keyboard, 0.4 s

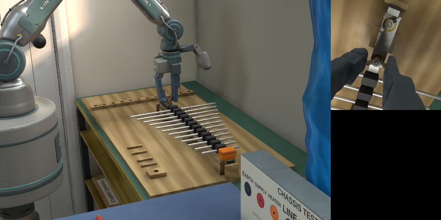R -1 609 1857, 0 100 0, 92 0 38, 29. Base. Camera 707, -2 33 94, 100 5 0

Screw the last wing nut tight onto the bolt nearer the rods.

> a2 s12 e46 x9
